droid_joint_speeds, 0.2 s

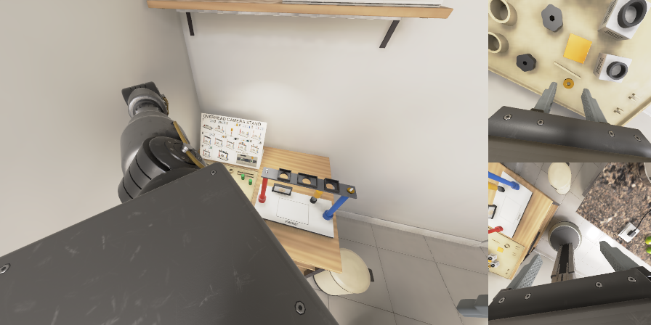R joints 129 28 -92 137 -74 35 -156, 351 -160 536, 0 0 -100, 0 -100 0, 110. L joints 44 86 -131 80 -3 7 -116, 103 705 64, 0 0 -100, -47 -88 0, 48. Torso joints 919. Base. Head 58 49. Camera 92 67 832, 35 56 -75, 85 -53 0

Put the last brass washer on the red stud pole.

[0.00, 0.00, 0.00, 0.00, 0.00, 0.00, 0.00, 0.00, -0.74, -0.13, 0.62, -0.23, 0.12, 0.09, 0.04, 0.57, 0.001, 0.000, 0.000, 0.00, 0.00, 0.00]
